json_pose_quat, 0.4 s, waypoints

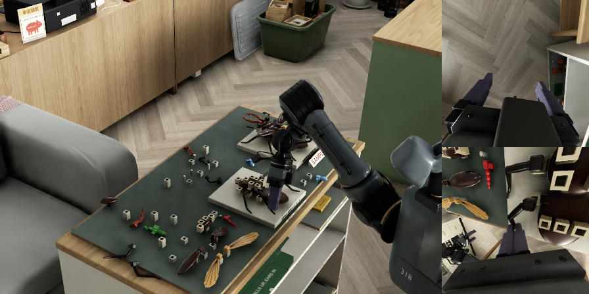R 125 -569 906, 37 27 -89, -73 -51 -46, 4. L 462 -37 707, 0 0 -100, 0 -100 0, 94. Base. Camera 1135 634 2110, -47 -70 -54, -84 55 2
{"right": {"position": [0.125, -0.569, 0.906], "rotation": [0.210, -0.864, 0.446, -0.104], "gripper": 0.004}, "left": {"position": [0.462, -0.037, 0.707], "rotation": [0.000, -1.000, 0.000, 0.000], "gripper": 0.094}, "base": [0.000, 0.000, 0.000]}

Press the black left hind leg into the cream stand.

{"right": {"position": [0.125, -0.569, 0.900], "rotation": [0.215, -0.865, 0.439, -0.109], "gripper": 0.000}, "left": {"position": [0.461, -0.037, 0.707]}, "base": [0.001, 0.000, 0.000]}
